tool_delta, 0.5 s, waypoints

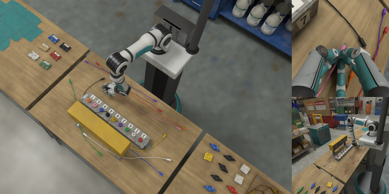R -191 1932 970, -57 72 39, 72 21 66, 8, tips 0 -12 145, 9 -3 144, 7 9 144, -6 11 145, -11 -6 145. Base. Camera 1965, 5 90 42, 100 -6 0

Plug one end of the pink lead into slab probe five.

R518494481498501500492t500504498i494502497m497496496r503492496l507505496 B500500500
